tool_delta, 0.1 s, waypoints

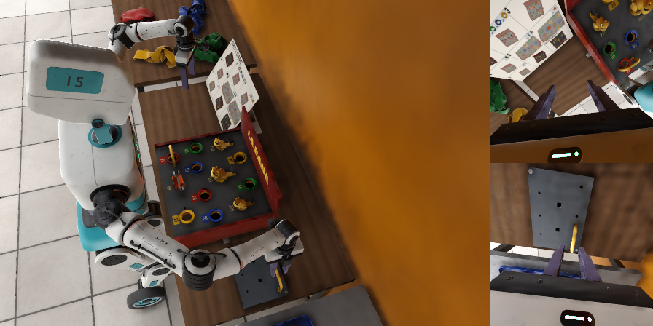R 200 1273 393, 3 99 -16, 96 1 29, 36. L -173 1071 1138, 0 100 0, -22 0 -98, 80. Base. Camera 1400, 5 83 56, 100 -6 0

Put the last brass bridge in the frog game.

R500504522499499500500 L500500500500500500500 B500500500
